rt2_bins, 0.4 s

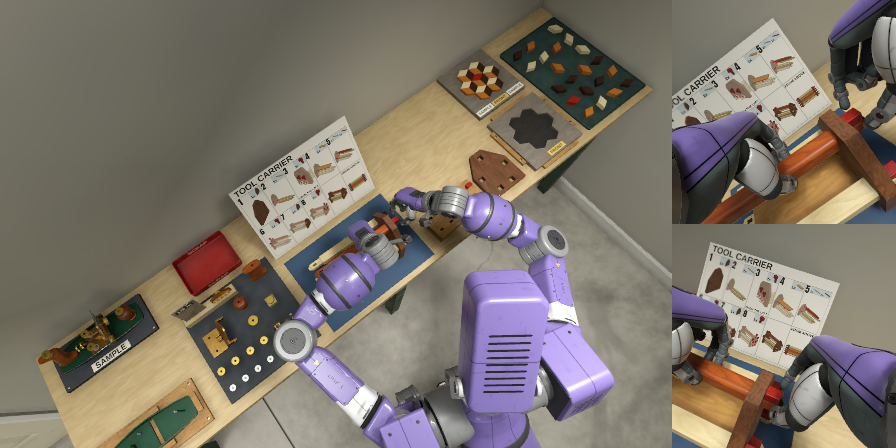R 592 -49 169, -8 31 -95, 97 24 0, 14, tips 15 26 124, 15 68 126, 6 43 74, -10 40 66. L 562 68 154, -3 -3 -100, -99 -16 4, 18, tips 17 -34 125, 22 -67 125, 3 -67 124, -10 -40 66. Base. Camera 185 222 1349, 36 -7 -93, -38 -92 -8

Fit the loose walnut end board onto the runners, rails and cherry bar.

0 133 107 146 128 128 128 216 128 128 128 128 128 128 128 128 128 128 128 128 127 130 125 121 126 129 247 128 128 128 128 128 128 128 128 128 128 128 128 128 128 128
